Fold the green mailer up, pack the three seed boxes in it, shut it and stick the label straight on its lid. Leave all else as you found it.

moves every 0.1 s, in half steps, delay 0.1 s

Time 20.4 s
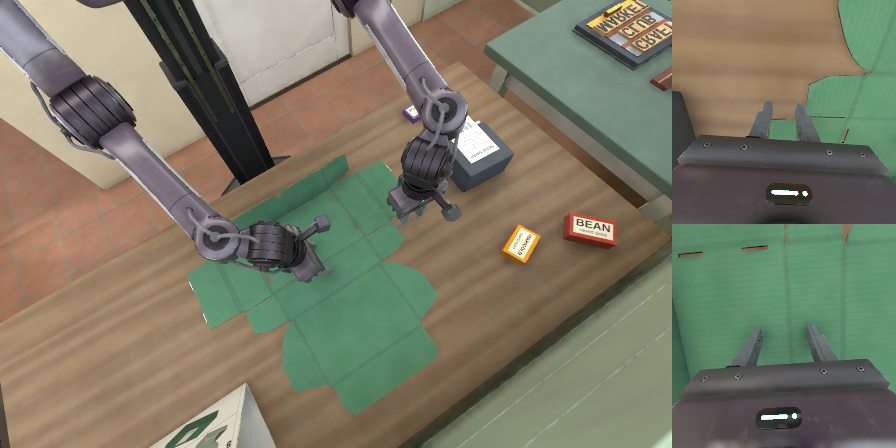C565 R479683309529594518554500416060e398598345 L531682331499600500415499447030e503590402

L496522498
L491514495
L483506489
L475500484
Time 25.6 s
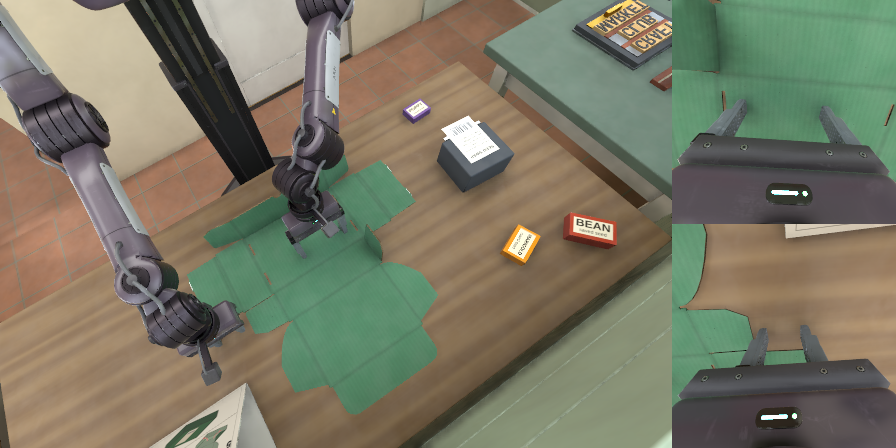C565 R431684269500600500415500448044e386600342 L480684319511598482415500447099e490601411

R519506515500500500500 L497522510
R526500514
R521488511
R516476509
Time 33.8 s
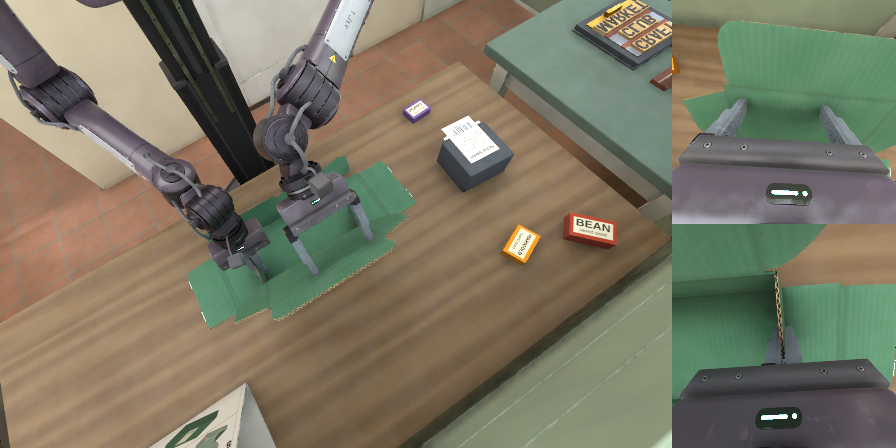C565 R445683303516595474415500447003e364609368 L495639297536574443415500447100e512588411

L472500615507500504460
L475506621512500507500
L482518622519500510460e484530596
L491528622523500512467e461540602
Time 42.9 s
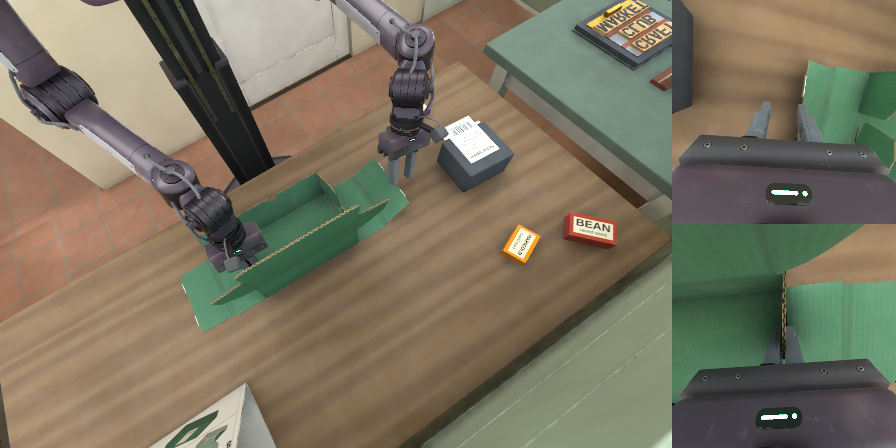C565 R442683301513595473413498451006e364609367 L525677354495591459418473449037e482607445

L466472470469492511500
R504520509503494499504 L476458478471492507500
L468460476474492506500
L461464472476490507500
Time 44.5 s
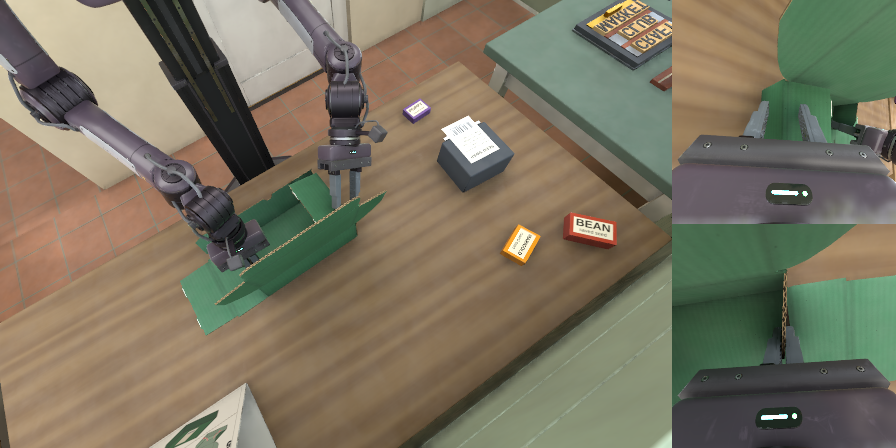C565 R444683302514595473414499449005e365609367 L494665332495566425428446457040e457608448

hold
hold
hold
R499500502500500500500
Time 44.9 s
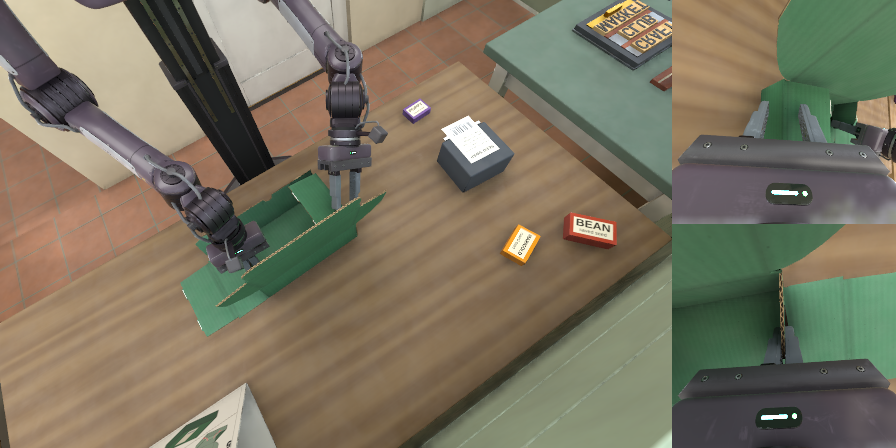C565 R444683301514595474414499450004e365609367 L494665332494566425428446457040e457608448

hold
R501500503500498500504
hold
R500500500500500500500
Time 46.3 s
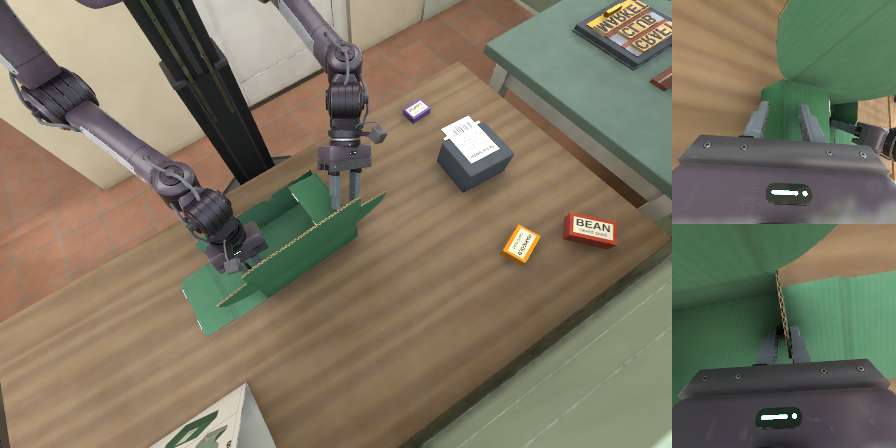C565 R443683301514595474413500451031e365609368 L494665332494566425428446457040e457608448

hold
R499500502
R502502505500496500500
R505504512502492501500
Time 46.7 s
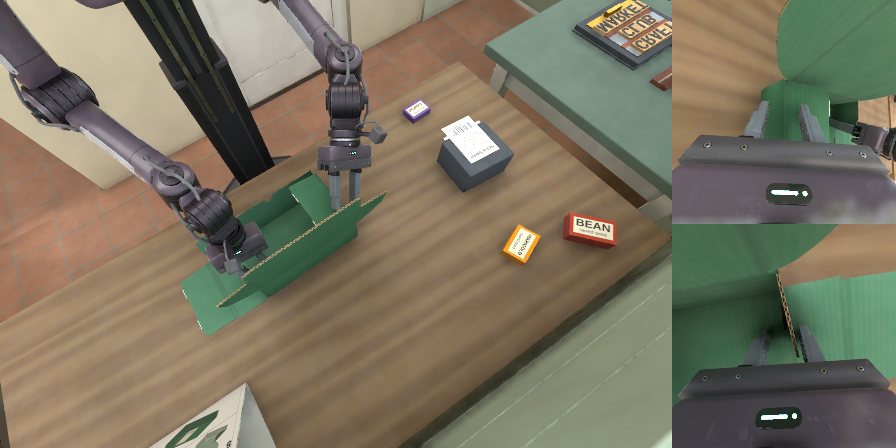C565 R443683301515595474413500450040e365609368 L494665332494566425428446457040e457608448

R505500512502492501500
R505490507
R502468501
R497444501
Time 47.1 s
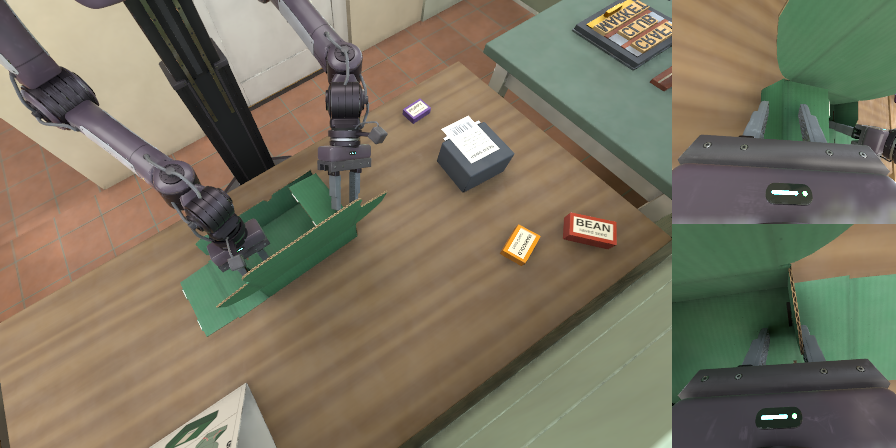C565 R445681303515596475415500447040e364609368 L494665332494566425428446457041e457608448

R493422505
R487408511
R487416529502500501500
R487438550505500503500
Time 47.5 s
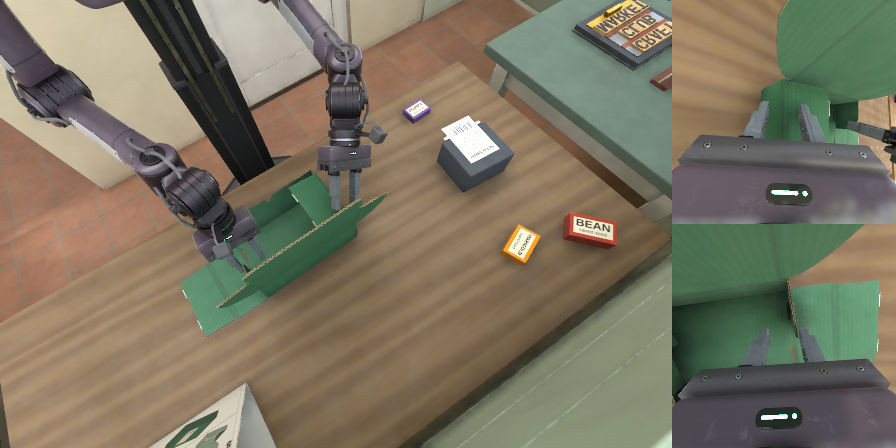C565 R443664305515596475415500447040e360609371 L494665332494566425428446457040e457608448

R481462576507502504500
R475484600508502507500
R472498615508500507500
R472502615507500504500
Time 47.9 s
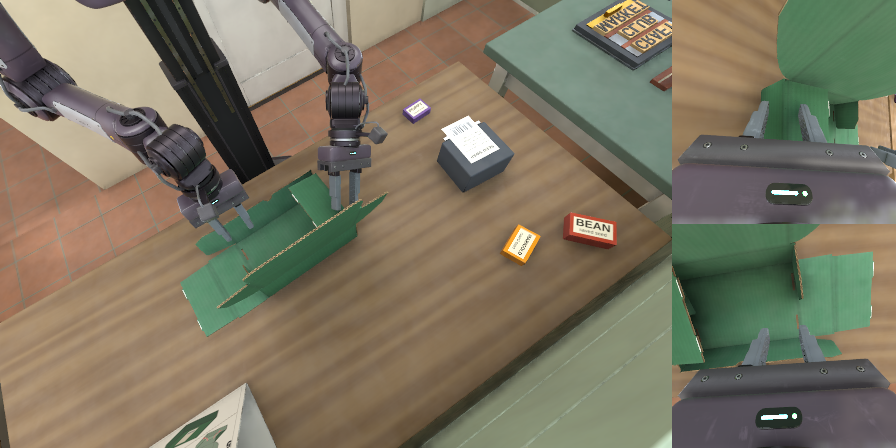C565 R438657323512597480415500447040e349607374 L494665332494566425428446457041e457608448

R482528600507502504500
R498558579509502505500
R508568548509500505500
R515562519507500504500
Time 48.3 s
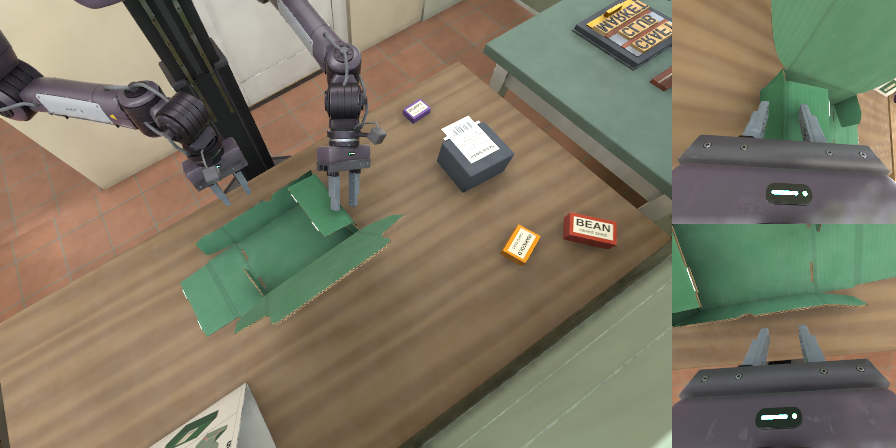C565 R435665342508599485414500448040e344606373 L494665332494566425428446457041e457608448

R519544490505500503500
R523522467
R525506459
R524502461
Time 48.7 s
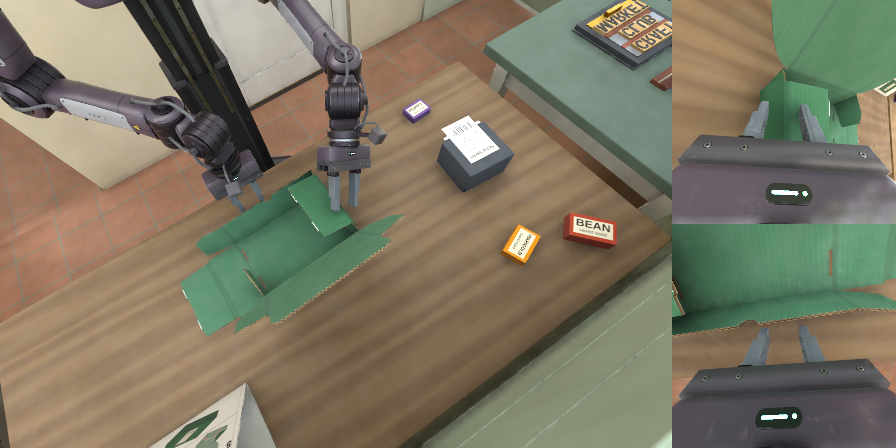C565 R440673339507599488414500448040e353608375 L494665332494566425428446457041e457608448

R513500475
R507502488
hold
R501500498
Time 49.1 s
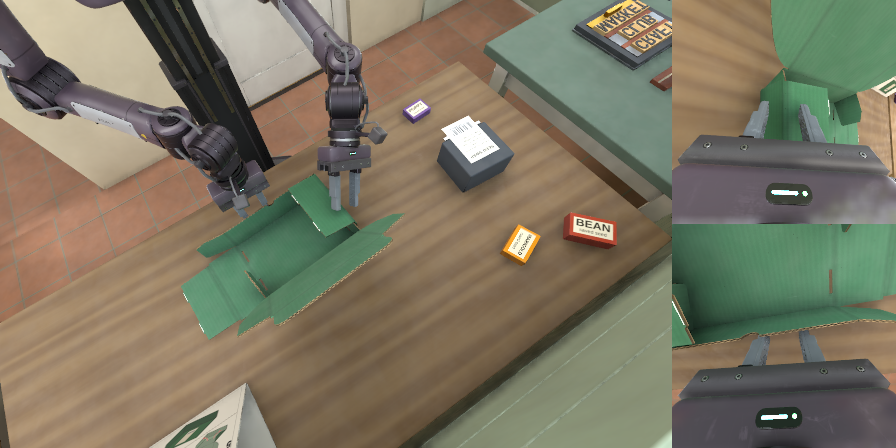C565 R443673335506599489415500448040e356609375 L494665332495566425428446457040e457608448

hold
hold
hold
hold
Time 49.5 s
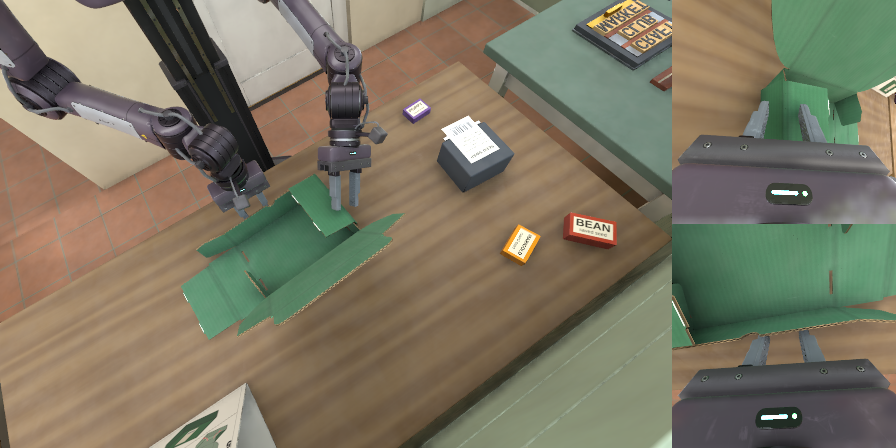C565 R443673335506599489415500448040e356609375 L494665332495566425428446457040e457608448

hold
hold
hold
L495516504506500497500
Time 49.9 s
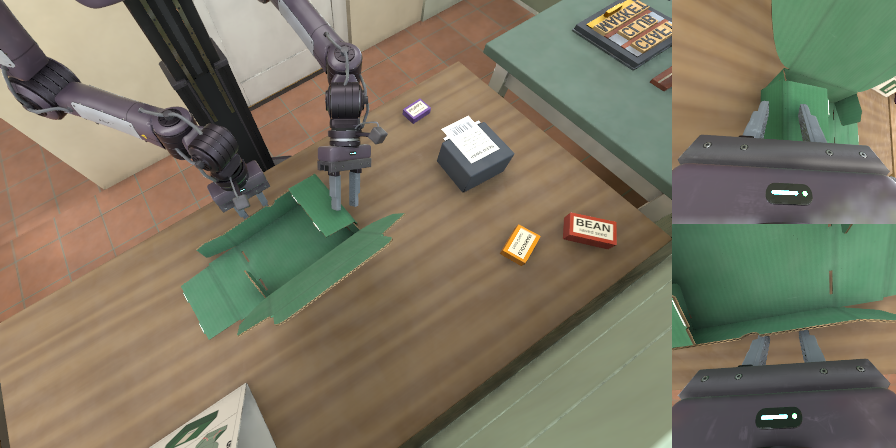C565 R443673335506599489415500448040e356609375 L494665332495566425428446457040e457608448

L492526502514502487500
L489540503524504477500
L487554502531506472500
L489570508536504472500
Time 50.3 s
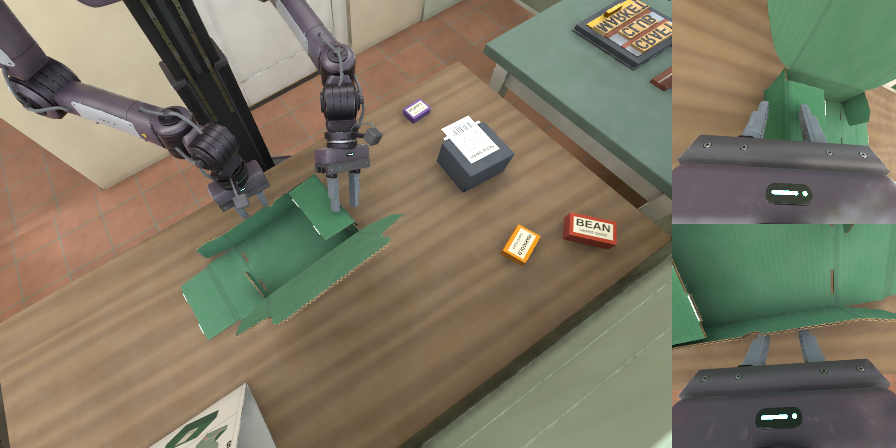C565 R443673335507599488415500448040e356608374 L494665331502572430422457454042e458608449

L489588508541502470500
L490604510547502468500
L503508490497500505500
hold
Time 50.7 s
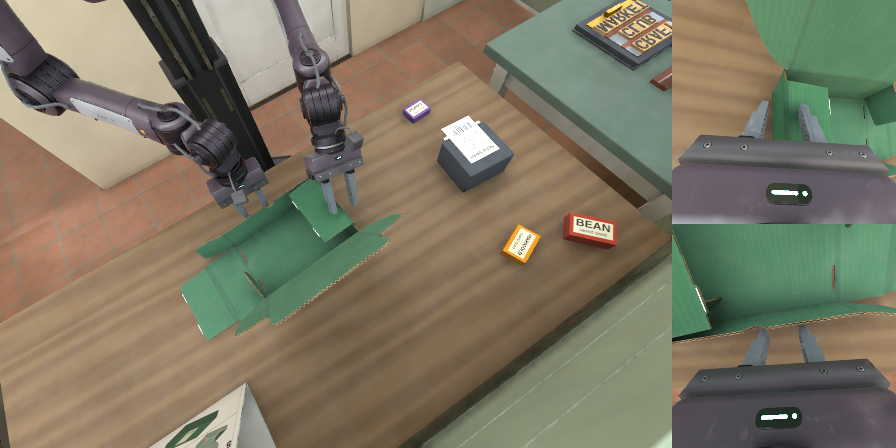C565 R442673336507599488415500448040e356609375 L493665331515578439416477451040e459608449

L506508489
hold
L499510511506500497500
L497510510
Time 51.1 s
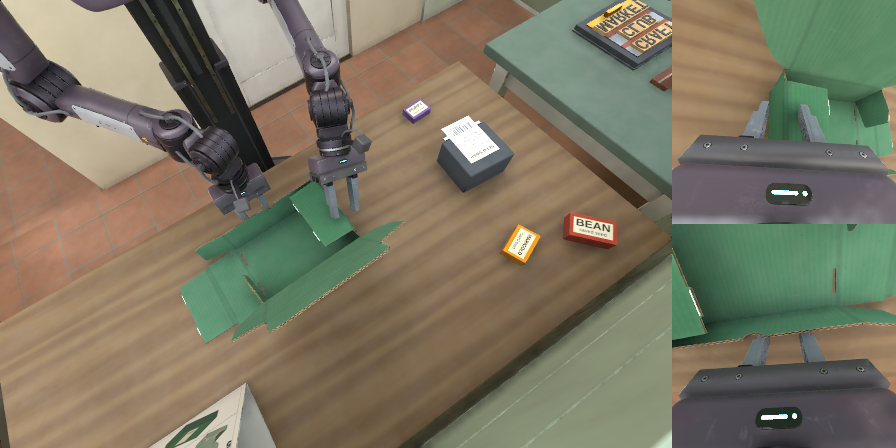C565 R443673334507599488414500448040e356609374 L494665328509575434418468453040e458609448

L498510508
hold
hold
hold
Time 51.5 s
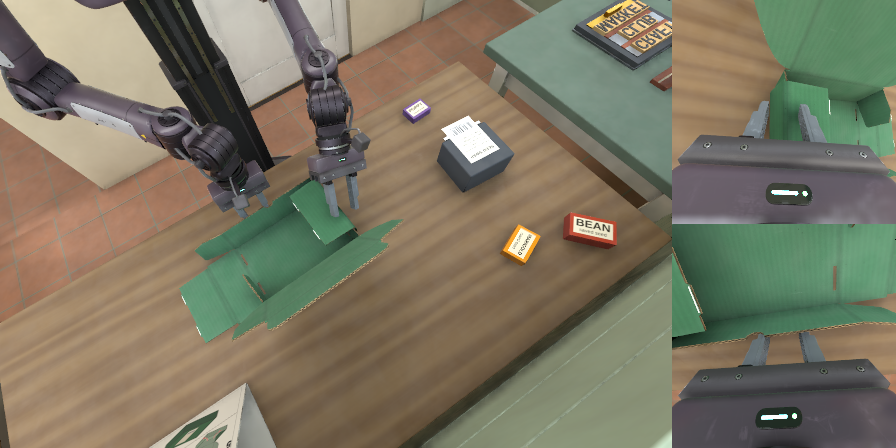C565 R443673334507599488415500448040e356609374 L494665329509575434418468452040e458608448

hold
R473502508 L499512506
R442504514500498500500
R424504506500496500500 L499514506
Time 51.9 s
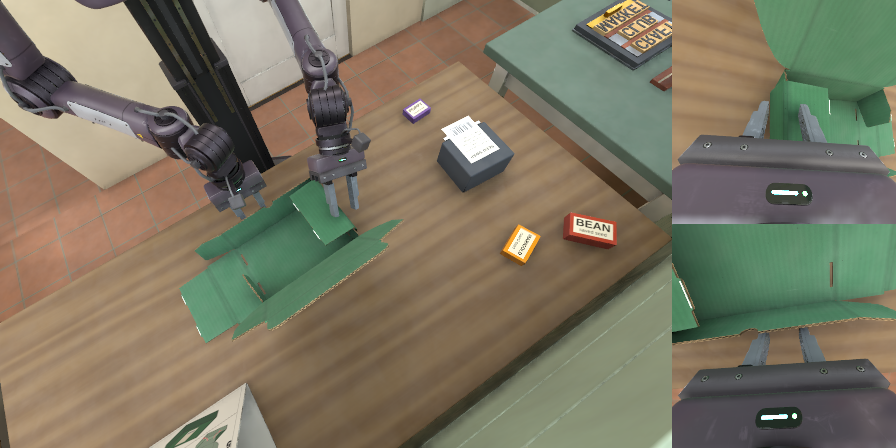C565 R437674336507599488415500448040e350607377 L494665329509575434418468452040e458608448

R422504492500496500500
R425508475500496500500
R429508459
R430508453500498500500
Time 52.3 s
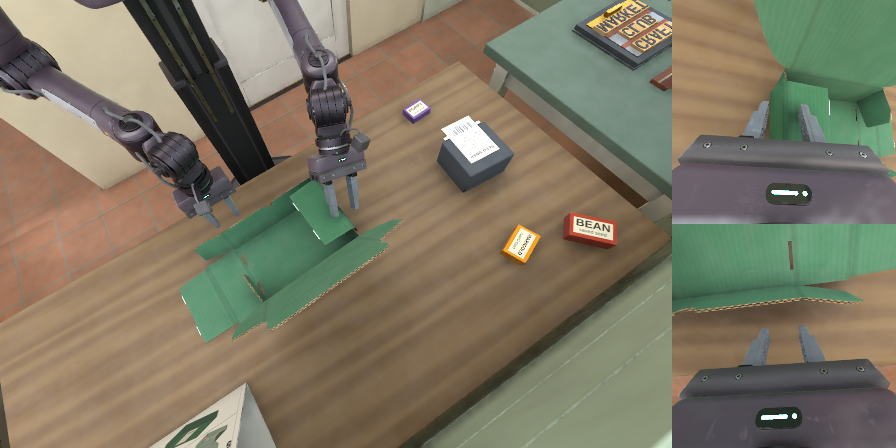C565 R420675330507599489416500445040e344604388 L494665329509575434418468452040e458608448

R432508454
R439506462500496500500
R451504469
R471504482
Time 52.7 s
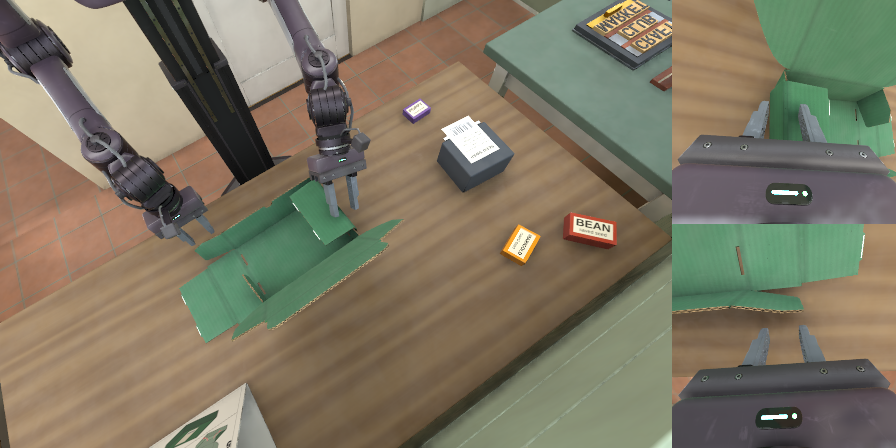C565 R407676321508599489418501443040e348604396 L494665329509575434418468452040e458608448

hold
hold
hold
hold
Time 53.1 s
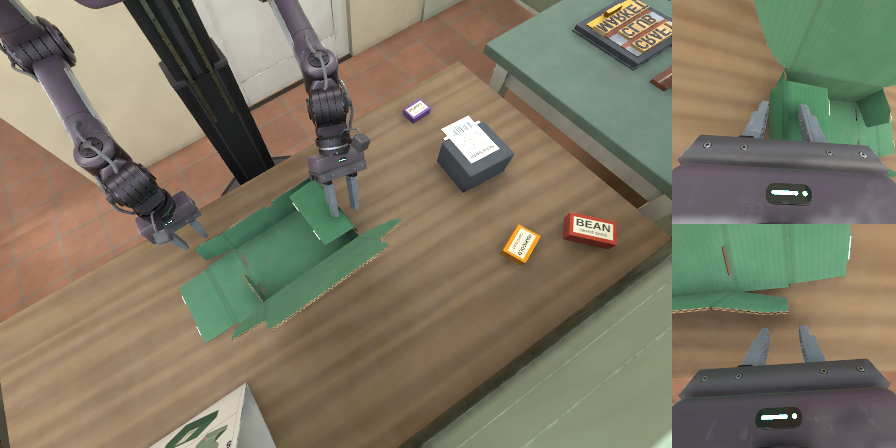C565 R406677321508599489418500443040e348604397 L494665329509575434418468452040e458608448

hold
R502498501
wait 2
L499514506
hold
R501498498
R502500476 L499516506
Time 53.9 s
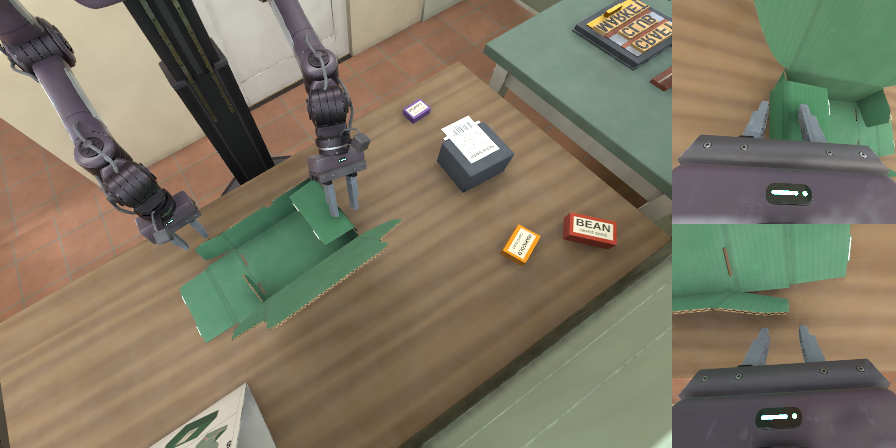C565 R406677320508599489418500443040e349604396 L494665329509575434418468452040e458609448

R506506451 L499518506
R517512443 L499520506
R527516446
R538512450
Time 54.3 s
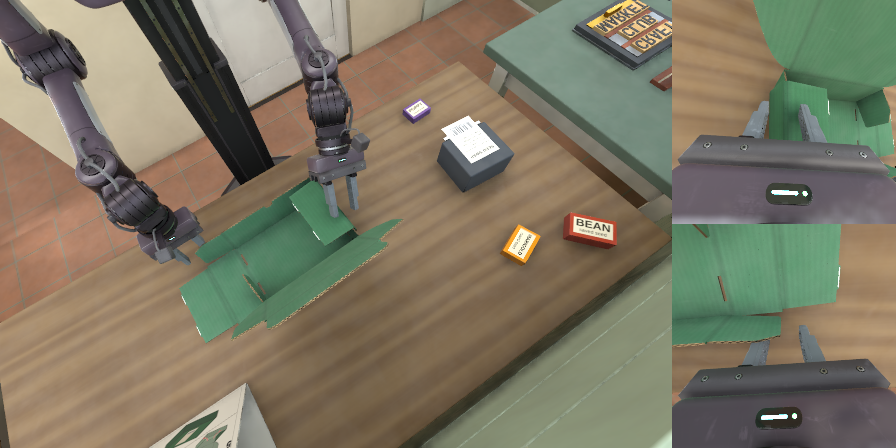C565 R410679309508599489418500443040e356607388 L494665329509574434418468453041e458608448

R547504455
R554500468
R558498481
R560498498
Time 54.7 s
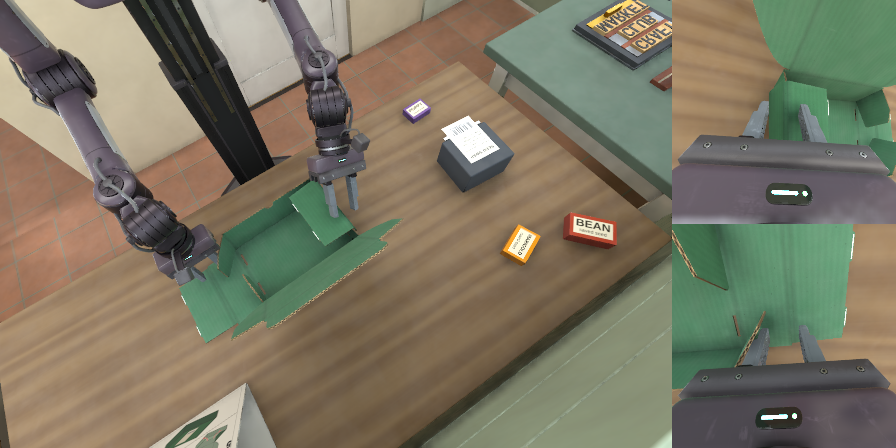C565 R421680302508599489418500443040e362609378 L494665329509574434418468453041e458608448

R557498513
R548498524
R538498530
R531500540
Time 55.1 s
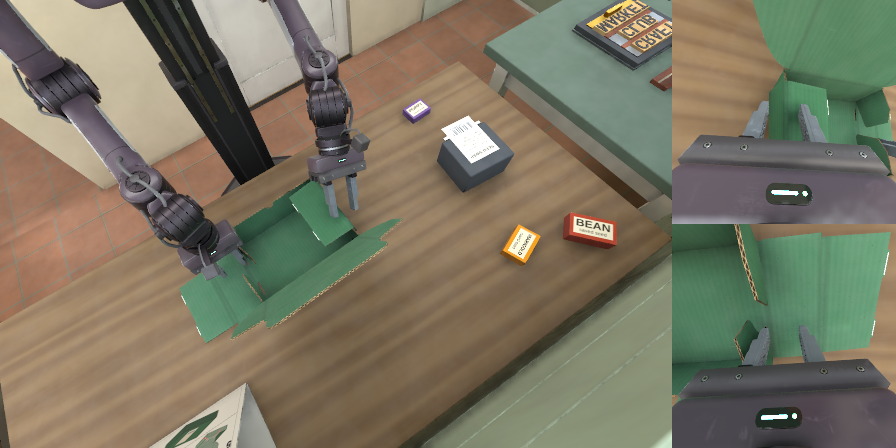C565 R431680306508599489418500443040e364610375 L494665329509574434418468453041e458608448

R523500549
R510500558
R503494554
R506470515
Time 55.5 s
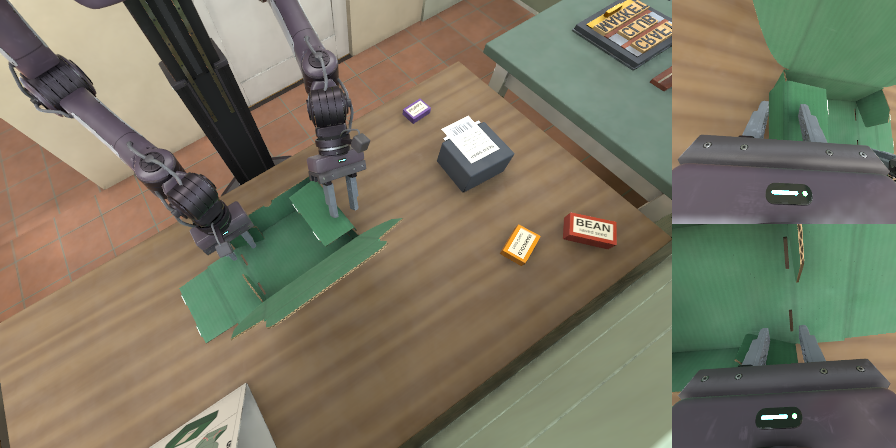C565 R434679317508599489418500443040e359609377 L494665329509574434418467453041e458608448

R512446474498500499500
R511446467496500498500
R504456480493500496500
R500456484480500487500
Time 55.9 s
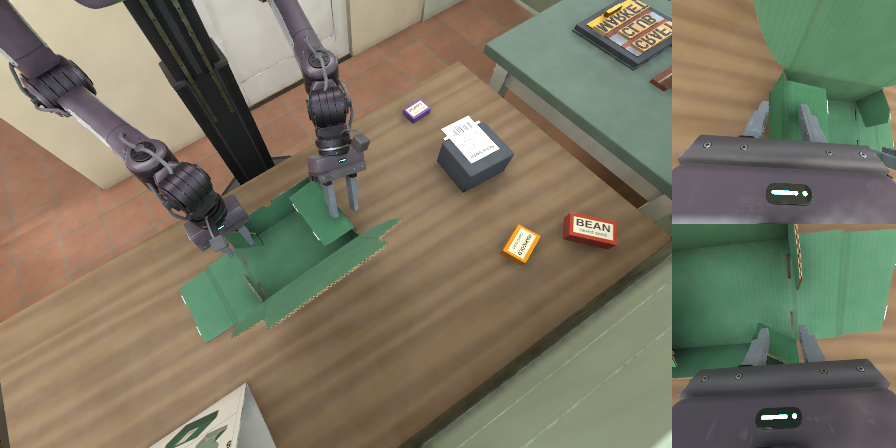C565 R436669312510598486418500443040e360609376 L494665329509574434418467453041e458608448

R498456483467500477500
R500460479461498475500
R504468472461498475500
R507488470461500475500e432468454
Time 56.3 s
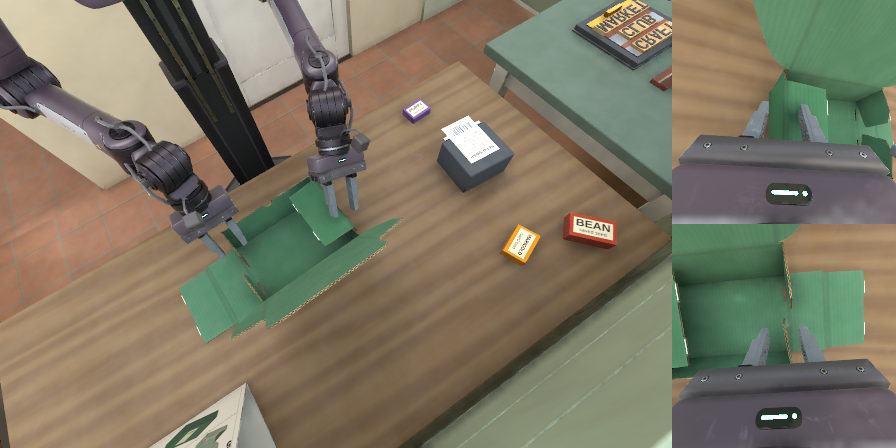C565 R436660307527588461418500443040e343605372 L494665329509574434418468453041e458609448

R508504473465500476500e452474463
R502506483478500486500
R500502496
R502500501498500499500
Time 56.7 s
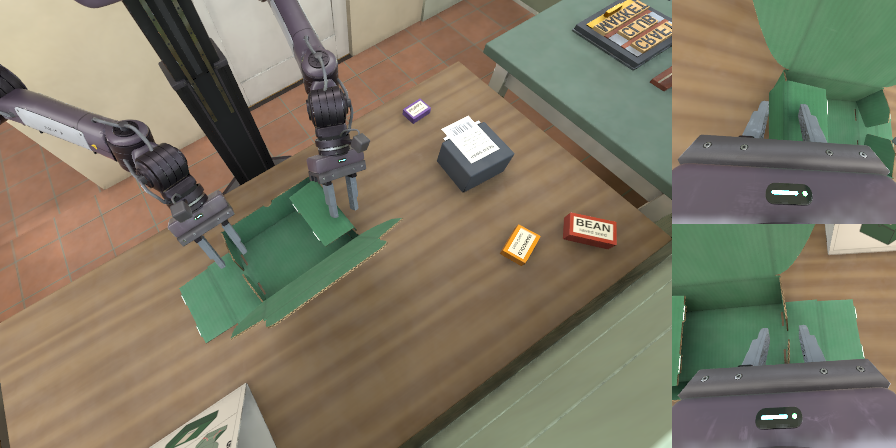C565 R437661303536577447418500443040e337602367 L494665329509574434418468453041e458608448

hold
hold
R505518496
R508540489
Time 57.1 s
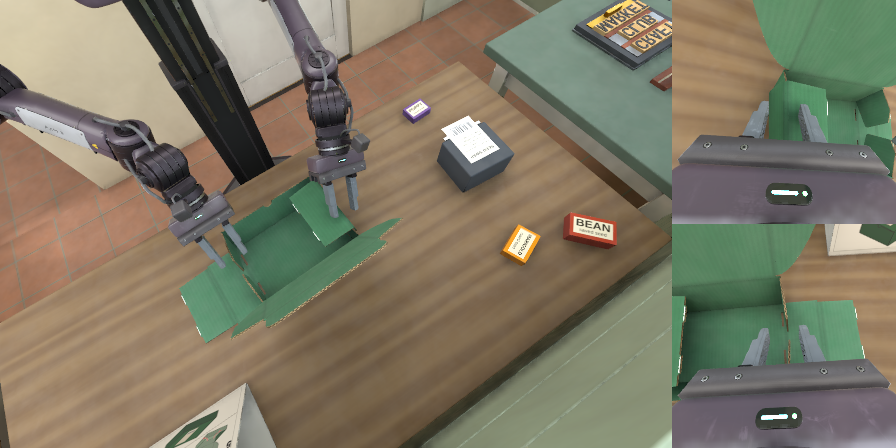C565 R438662303537576447418500443040e337602367 L494665329509574434418468453041e458608448

R513552484498500499500
R514556483
R511552488
R508540493498500499500
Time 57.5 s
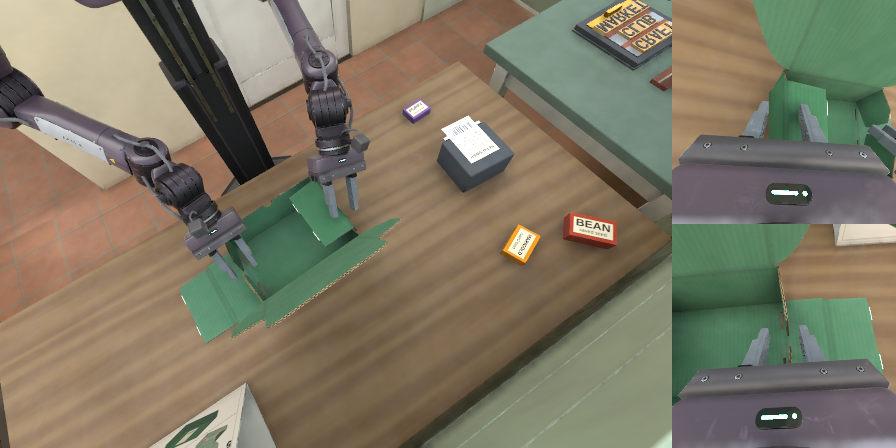C565 R440674299537576446418499443040e344604366 L494665329509574434418468453041e458608448

R505522498
hold
hold
hold
R499500502500500500496
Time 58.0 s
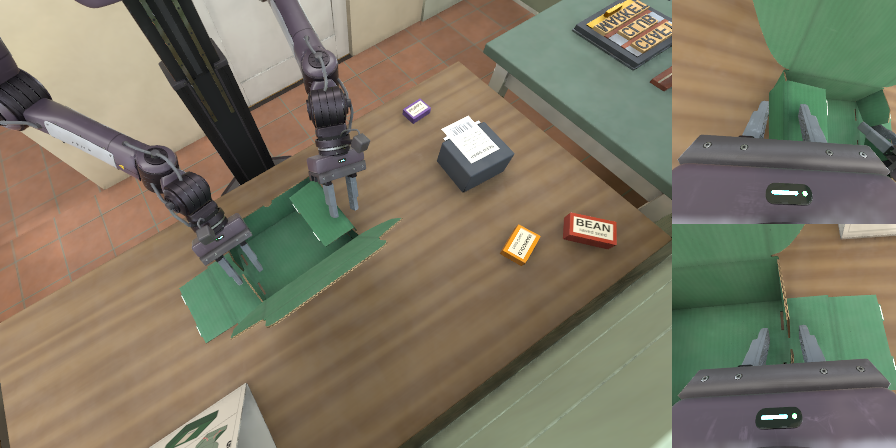C565 R441677299537575446418500443040e345605366 L494665329509574434418468453041e458608448

hold
hold
hold
R502498501500500500496
hold
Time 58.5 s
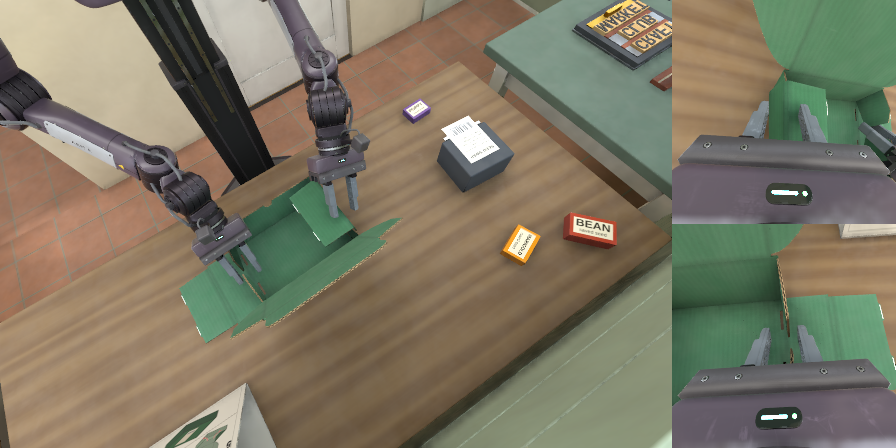C565 R441677299537575446418500443032e345605366 L494665329509574434418468453041e458608448

R502498501500500500496
R500500500
R500500500500500500496
hold
